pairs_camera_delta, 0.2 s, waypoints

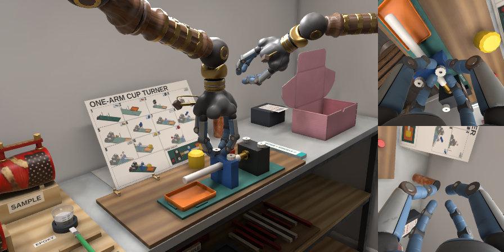R 205 -188 1229, -63 43 65, -1 -84 54, 34, tips 0 -27 179, 26 0 178, 0 27 179, -26 0 178. L 82 67 1012, 5 95 32, -77 -16 61, 32, tips 0 26 179, 26 0 179, 0 -26 179, -26 0 179. Base. Camera 515, -5 -95 -32

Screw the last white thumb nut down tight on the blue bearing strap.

R: position x=+0 y=+0 z=+0 grip=-1 thumb thumb_x=+0 thumb_y=+0 thumb_z=+0 index index_x=+0 index_y=+0 index_z=+0 middle middle_x=+0 middle_y=+0 middle_z=+0 ring ring_x=+0 ring_y=+0 ring_z=+0 | L: position x=+0 y=+1 z=+0 rotation rx=+0.1 ry=+2.8 rz=+1.0 grip=-9 thumb thumb_x=+0 thumb_y=-5 thumb_z=+0 index index_x=-4 index_y=+0 index_z=+0 middle middle_x=+0 middle_y=+5 middle_z=+0 ring ring_x=+4 ring_y=+0 ring_z=+1 | base forward=+0 left=+0 turn_left=+0.0
